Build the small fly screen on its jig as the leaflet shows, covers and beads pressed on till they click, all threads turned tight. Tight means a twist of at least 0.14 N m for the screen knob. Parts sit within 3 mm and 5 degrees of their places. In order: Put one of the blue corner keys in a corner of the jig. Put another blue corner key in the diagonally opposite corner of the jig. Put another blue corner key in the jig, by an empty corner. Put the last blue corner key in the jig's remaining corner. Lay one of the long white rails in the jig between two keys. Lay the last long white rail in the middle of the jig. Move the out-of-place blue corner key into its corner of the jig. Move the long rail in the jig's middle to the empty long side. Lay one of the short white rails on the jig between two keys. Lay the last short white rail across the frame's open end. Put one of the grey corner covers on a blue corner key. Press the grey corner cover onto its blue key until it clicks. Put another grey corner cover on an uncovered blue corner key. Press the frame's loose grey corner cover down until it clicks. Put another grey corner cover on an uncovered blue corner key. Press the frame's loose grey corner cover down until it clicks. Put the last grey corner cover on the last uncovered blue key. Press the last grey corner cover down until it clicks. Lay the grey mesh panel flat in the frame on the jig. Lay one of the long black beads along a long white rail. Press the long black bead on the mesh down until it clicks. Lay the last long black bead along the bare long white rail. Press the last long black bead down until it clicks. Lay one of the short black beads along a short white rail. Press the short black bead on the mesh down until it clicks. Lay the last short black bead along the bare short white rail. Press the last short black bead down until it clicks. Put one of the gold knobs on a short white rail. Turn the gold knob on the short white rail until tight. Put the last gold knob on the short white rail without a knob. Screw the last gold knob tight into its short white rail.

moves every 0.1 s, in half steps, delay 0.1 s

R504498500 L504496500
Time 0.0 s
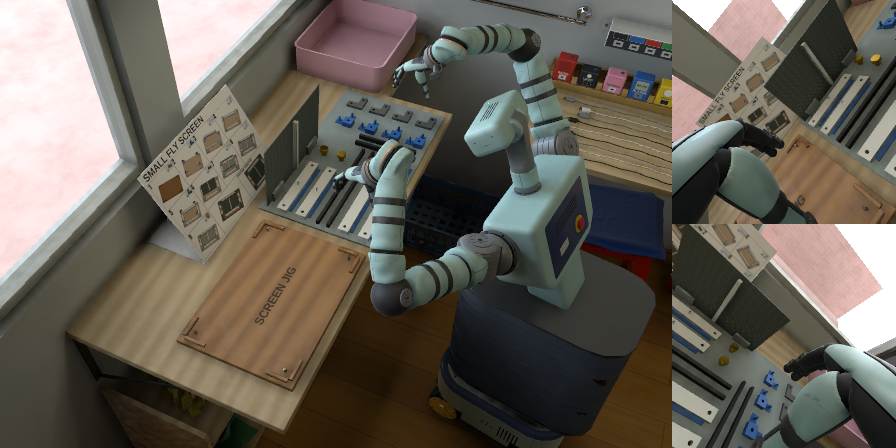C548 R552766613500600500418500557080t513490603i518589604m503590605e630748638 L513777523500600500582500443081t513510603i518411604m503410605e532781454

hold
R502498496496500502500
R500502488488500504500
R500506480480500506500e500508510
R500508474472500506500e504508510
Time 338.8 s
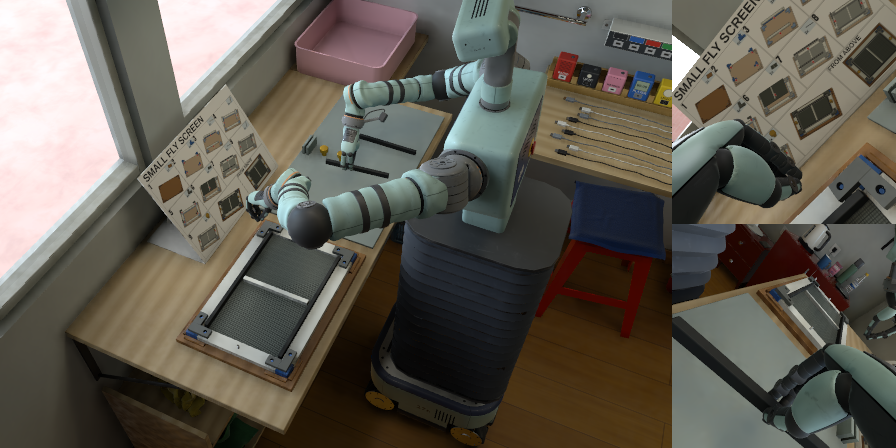C548 R511823598502600499463500407005t512529604i518546606m503547605e580791649 L451812538492600504590509458000t512465604i518458605m504459605e489734462

R446496410e430504432
R450496412e436502428
R452496414e440496430
R458496424e448492436
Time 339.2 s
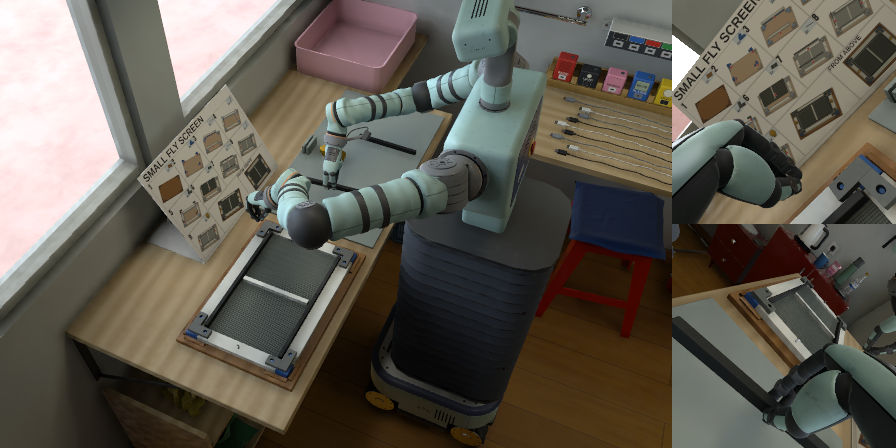C548 R499822578502600499463500407005t512529604i518546606m503547605e564791636 L451812537492600504590509458000t512465604i518458605m504459605e489734462

R464498438
R476498460
R492498484
hold
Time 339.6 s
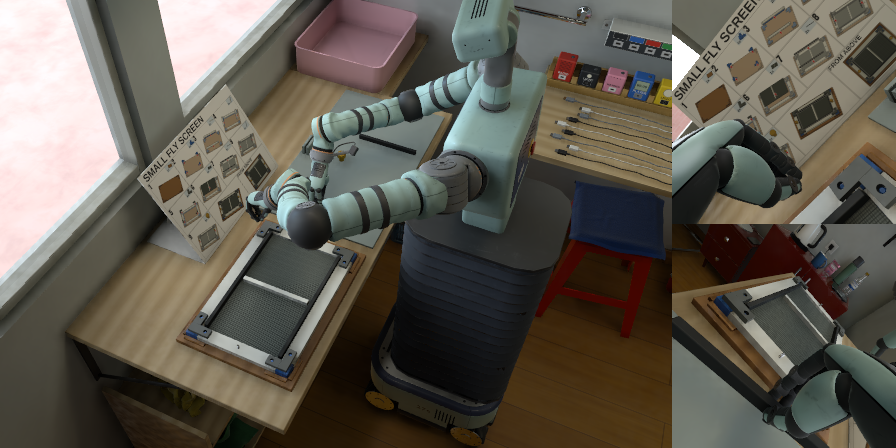C548 R489822562502600500463500407005t512529604i518546606m503547605e555789624 L450812537492600504590509458000t512465604i518458605m504459605e489734462

hold
hold
hold
B500501500
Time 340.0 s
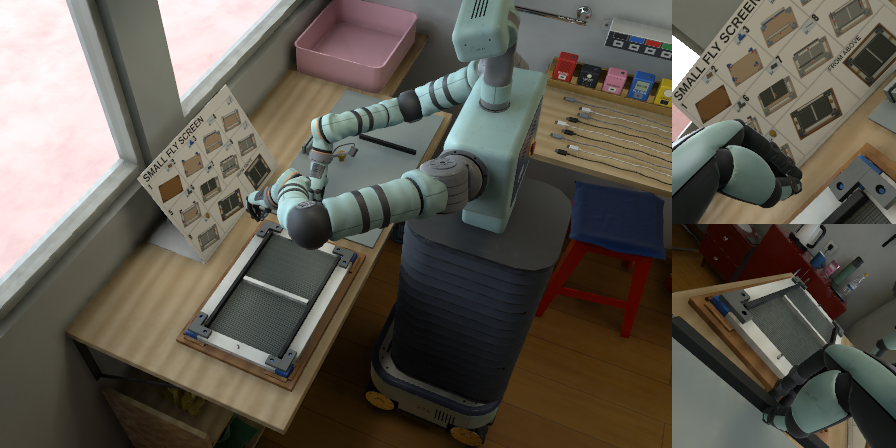C548 R489822562501600499462500407005t512529604i518546606m503547605e555789624 L451812538492600504590509458000t512465604i518458605m504459605e489734462

B500509500
B501524500
B502539500
R496498486502500498500 B502548500
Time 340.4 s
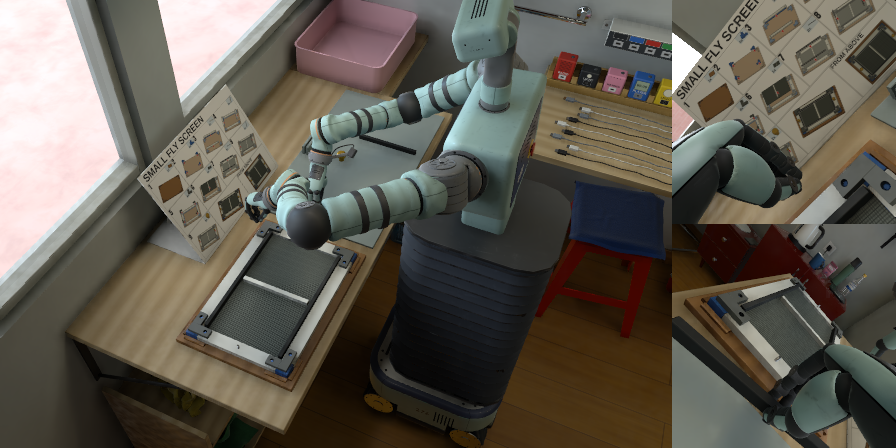C548 R488822559501600498462499407005t512529604i518546606m503547605e553789620 L449811535491600503590509458000t512465604i518458605m504459605e487734458

B502551500
B502548500
B501537500
B501521500
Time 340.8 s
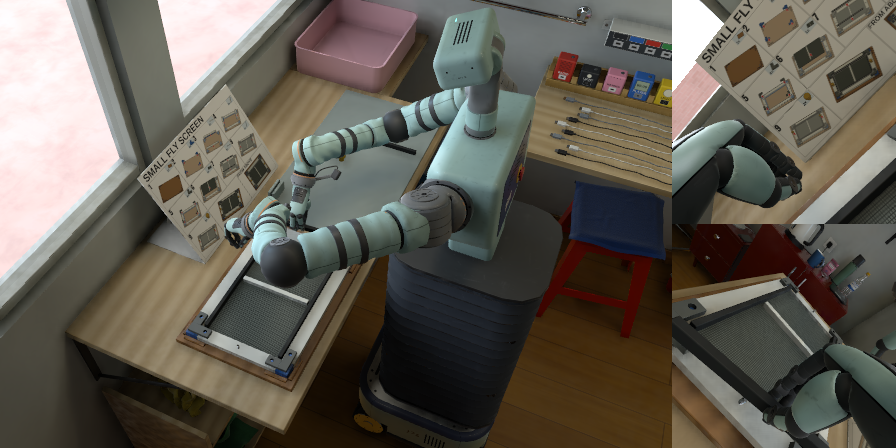C548 R478822540502600500462500407005t512529604i518546606m503547605e543789601 L439812515492600504590509458000t512465604i518458605m504459605e477734438

hold
hold
hold
hold
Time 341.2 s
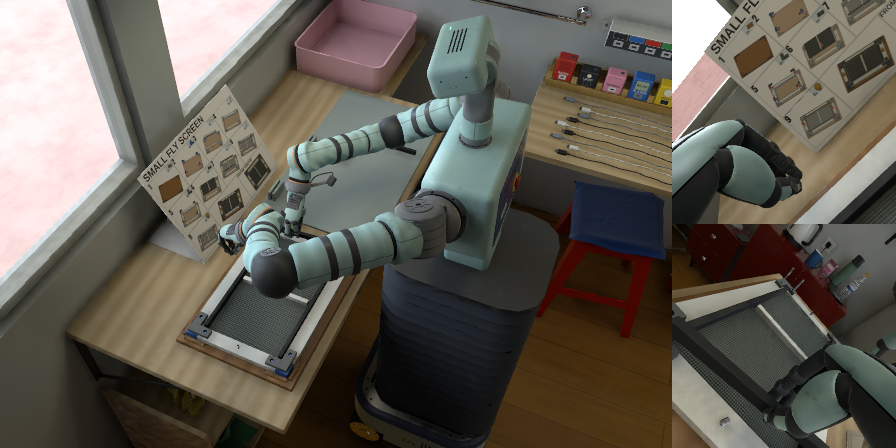C548 R475822534501600499462500407005t512529604i518546606m503547605e541789597 L437811510492600504590509458000t512465604i518458605m504459605e475734434

Rt504516495i499488495
hold
hold
hold
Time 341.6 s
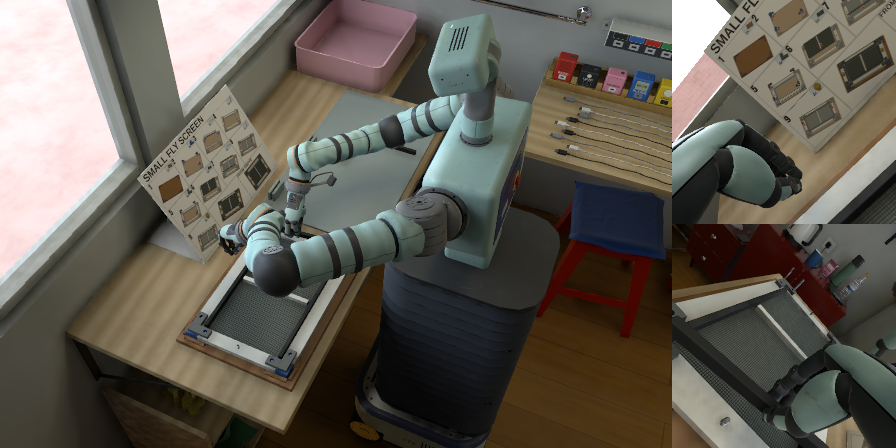C548 R475822533502600499462500407005t512528605i519545606m503547605e541789596 L436812509492600504590509458000t512465604i518458605m504459605e475734434

hold
hold
R502506500496508500500e502500506
R500514500494516498500e506500514
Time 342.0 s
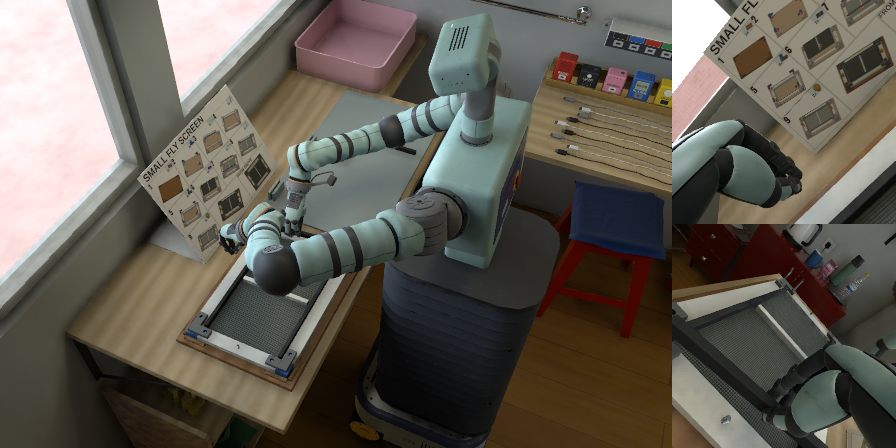C548 R475822534501600499462500407005t513528605i519545606m503547605e541789596 L437811510492600504590509458000t512465604i518458605m504459605e475734434

R500516502494514498500e508504510
R500514504496510500500e508508502
R502508504
hold
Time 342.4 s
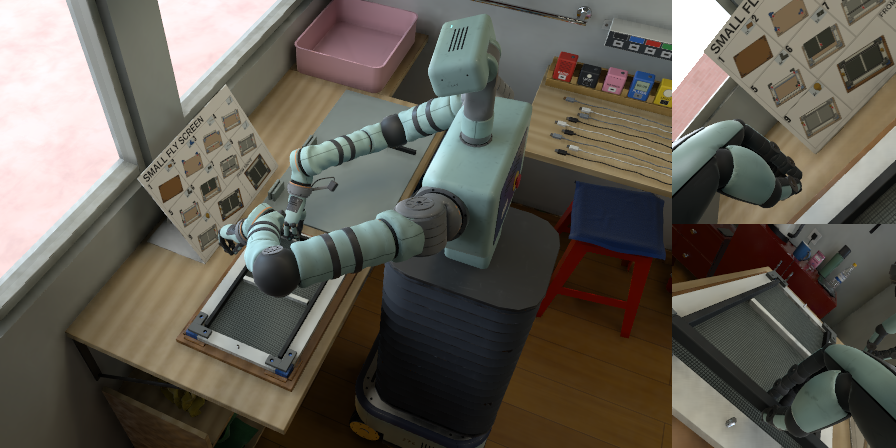C548 R474826534502600495453497412005t513528605i519545606m503547605e542790598 L436812509492600504590509458000t512465604i518458605m504459605e475734434

hold
hold
R502498498
R502498498498500498500
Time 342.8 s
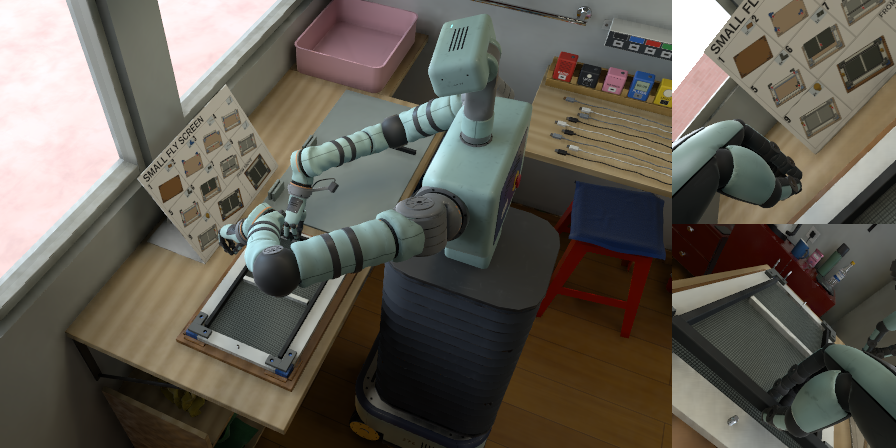C548 R474827534502600495453496412005t513528605i519545606m503547605e543790598 L436812509492600504590509458000t512465604i518458605m504459605e475734434

R502498496498500496500
R502498496
R502500498500500498500
R502502500
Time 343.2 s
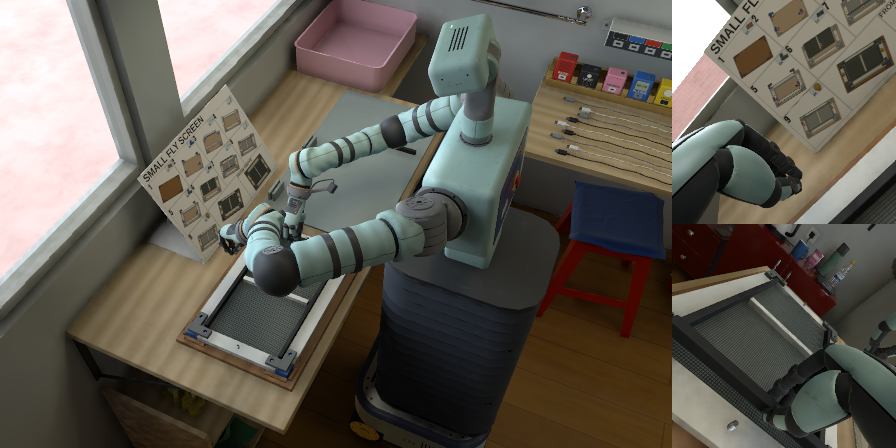C548 R474827533504600494453497412005t513528605i519545606m503547605e542790597 L436812509492600504590509458000t512465604i518458605m504459605e475734434

R502504500
R502506500
R500504502
R498500504
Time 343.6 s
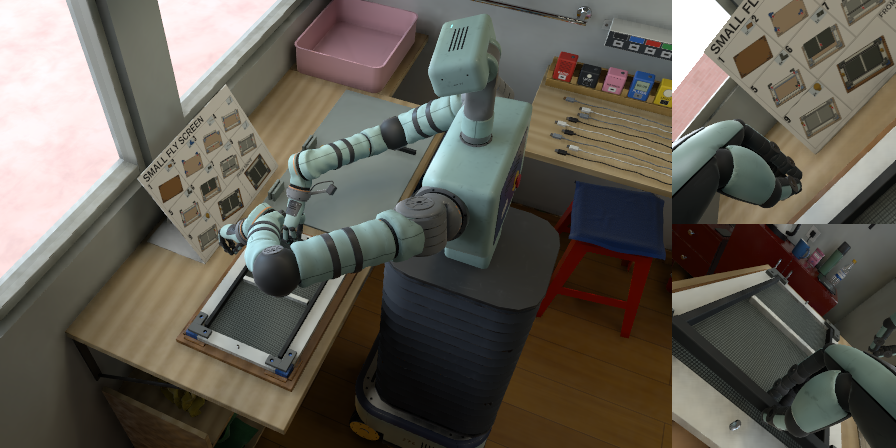C548 R474829533505600494453497412005t513528605i519545606m503547605e542790596 L436812509492600504590509458000t512465604i518458605m504459605e475734434

R498496504
R502498502500500502500
R504500502502500504500
R504500502502500504500
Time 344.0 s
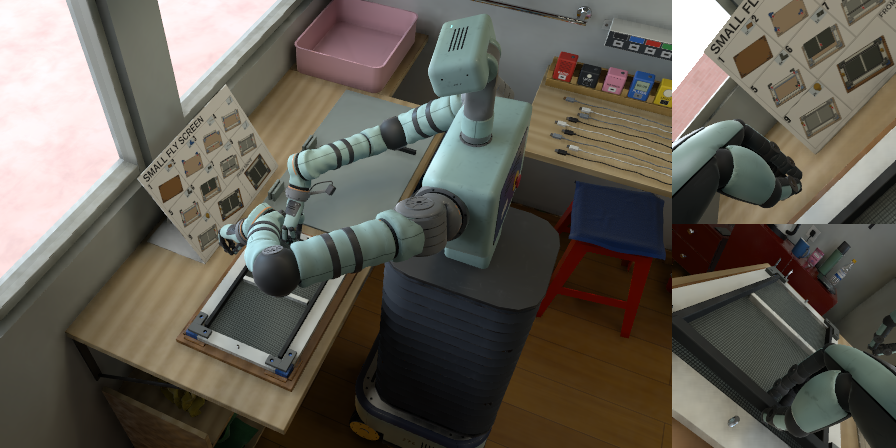C548 R473829533504600494453497412005t513528605i519545606m503547605e542790596 L436812509492600504590509458000t512465604i518458605m504459605e475734434

R504500500502500504500
R504500500502500504500
R504500502
R504504502
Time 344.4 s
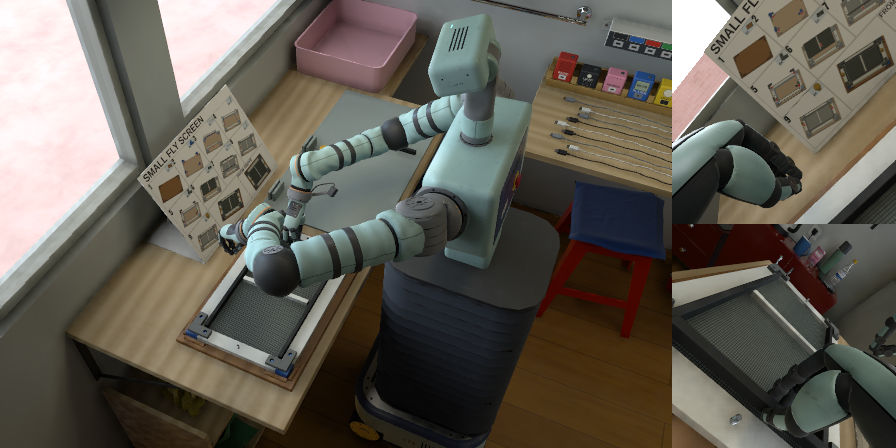C548 R474830533501600496453497412005t513528605i519545606m503547605e543791596 L436812509492600504590509458000t512465604i518458605m504459605e475734434

R506506502
R506504504
R504502504
hold
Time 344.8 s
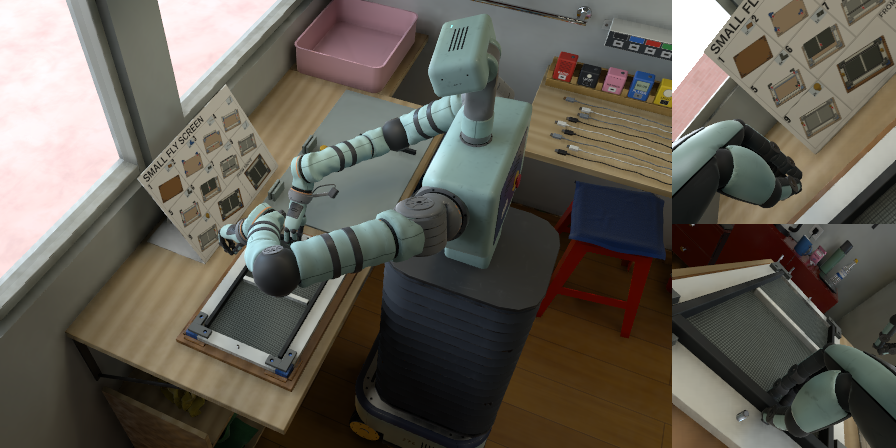C548 R474832534501600496453497412005t513528605i519545606m503547605e544792596 L436812509492600504590509458000t512465604i518458605m504459605e475734434

R502500500
R502500500
hold
hold
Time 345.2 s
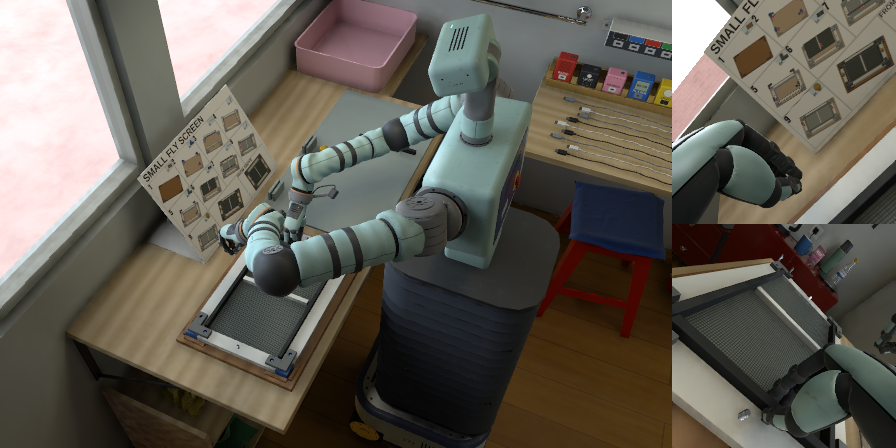C548 R474832534501600496453497412005t513528605i519545606m503547605e544792596 L436812509492600504590509458000t512465604i518458605m504459605e475734434

Rt502509498i498494498m500497499
Rt500499500i500499500m500499500
Ri500501500m500501500
Rt500498500i501501500m500502500
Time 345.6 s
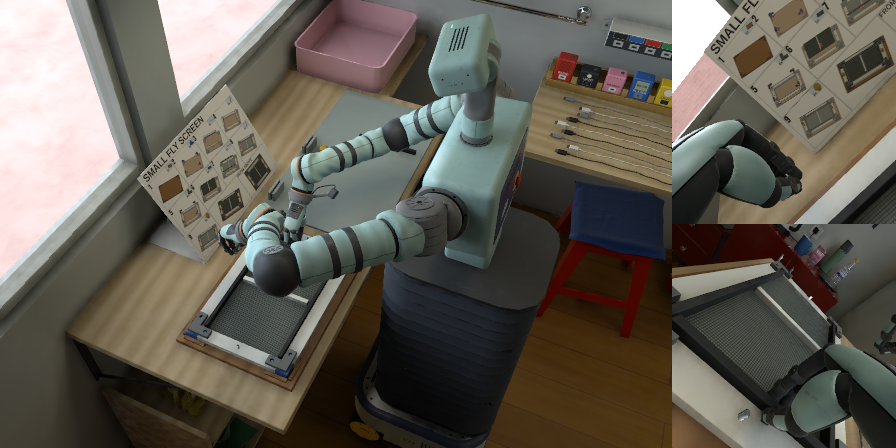C548 R474832534501600496453497412007t513527605i519546607m503547605e544792596 L436812509492600504590509458000t512465604i518458605m504459605e475734434

Rt500498500i500502500m500503500
Rt500497500i500503500m500503500
Rt500492500i500510499m500506500
Ri499508499
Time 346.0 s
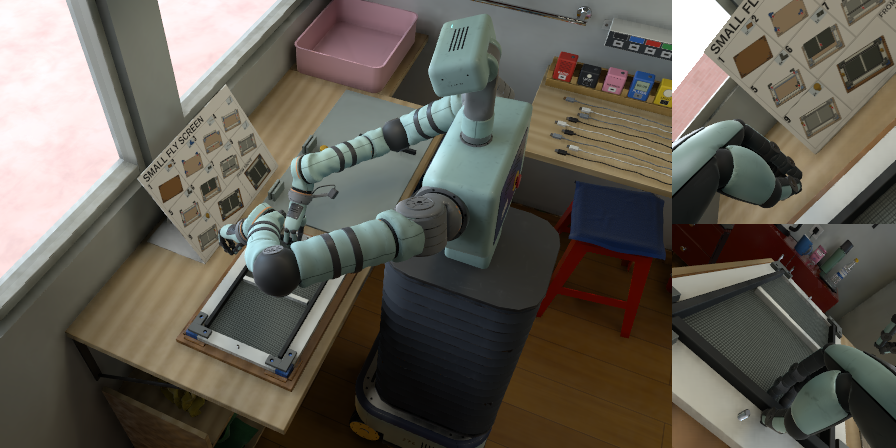C548 R474832534501600496453497412011t513526605i519549606m503551605e544792596 L436812509492600504590509458000t512465604i518458605m504459605e475734434

Rt500493499
hold
hold
hold
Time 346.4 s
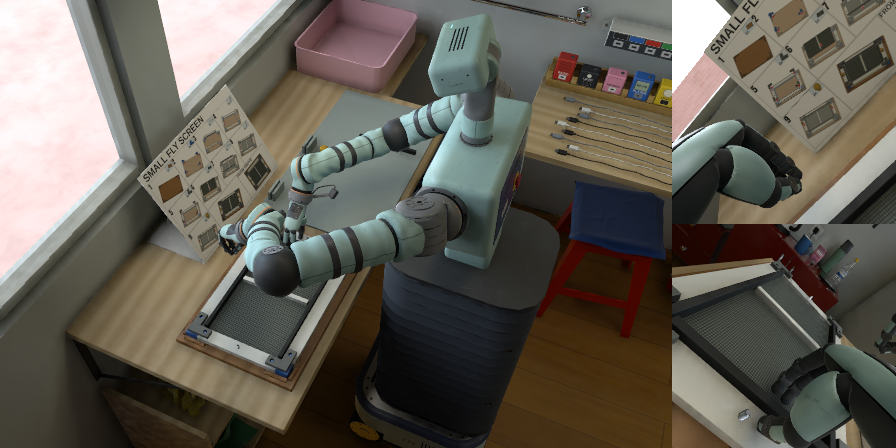C548 R474832534501600496453497412023t513519604i518556605m503555605e544792596 L436812509492600504590509458000t512465604i518458605m504459605e475734434

hold
Rt500501501m501501500
Rt500502501
Rt500503501
R504494502t500503500
R504488500t500503500
R502482500t500502500
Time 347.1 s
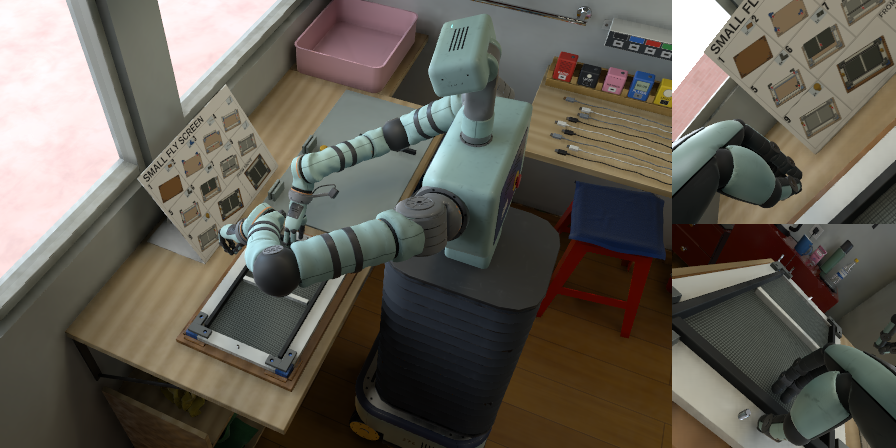C548 R474832534501600496453497412022t513521605i518556605m504556605e544792596 L436812509492600504590509458000t512465604i518458605m504459605e475734434

R502478502t500502500
R508480498t500505500i500494500m500495500
R518490494502500502500t500505500
R524498492504500502500t500505500i500494500m500495500
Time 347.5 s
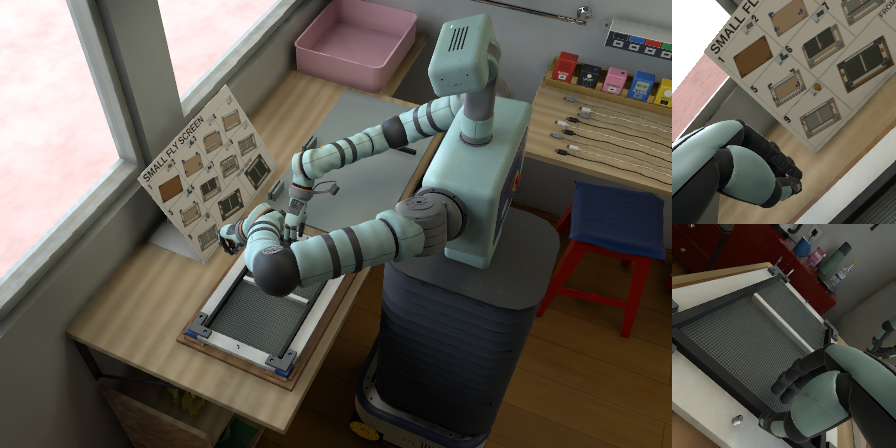C548 R475828533501600496453497412016t513524605i518553606m504554606e543791598 L436812509492600504590509458000t512465604i518458605m504459605e475734434

R524500492506502502500t500505500i500494500m500494500
R520498494t500505500i500494500m500495500
Rt500505500i500494500m500494500
Rt500505500i499494500m500494500
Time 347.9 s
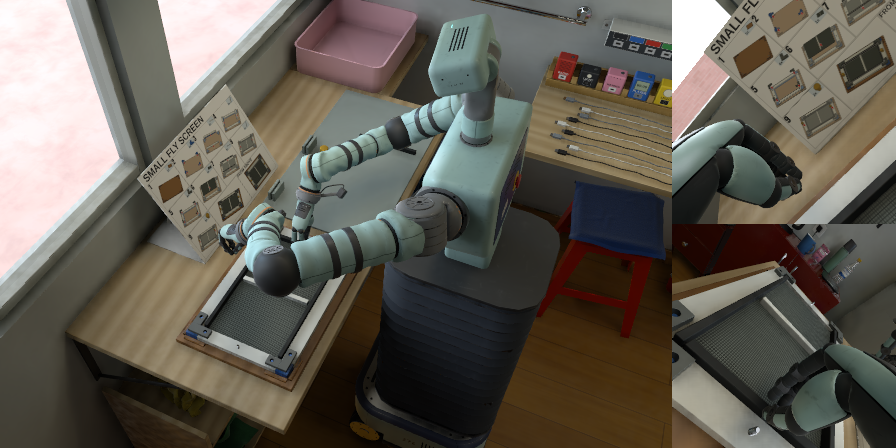C548 R479828532500600499452499412005t513529605i518547606m504548606e545792599 L436812509492600504590509458000t512465604i518458605m504459605e475734434

Rt500505500
Rt500503499i499496499m500499499
R504500500t500509497i500494498m500497498
R504506500t500505498i500497499m500498499
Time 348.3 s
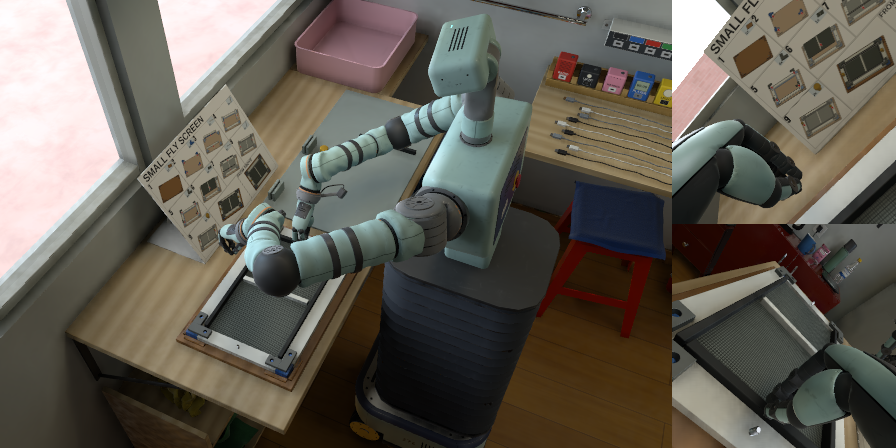C548 R479829532500600499452499412000t513533605i517542605m504542605e545792599 L436812509492600504590509458000t512465604i518458605m504459605e475734434

R502510502t501505499i500497499
R502510502t501505499
R502512502t501508498i499495499m500498500
R502516502t502512496i499493497m500497499
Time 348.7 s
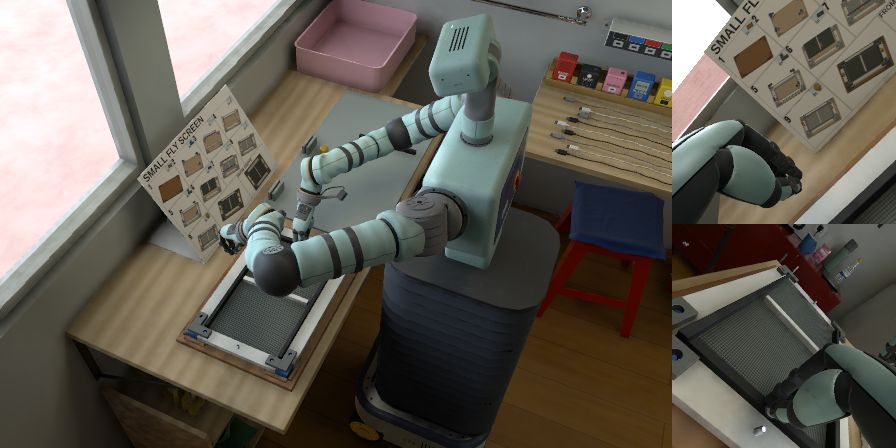C548 R479830532499600499452499412000t512534605i518542605m504541604e546793598 L437811509492600504590509458000t512465604i518458605m504459605e475734434

Rt502516494i499490496m500496499
R502516504t502518492i499489495m500496498
Ri498488495
Rt502517493
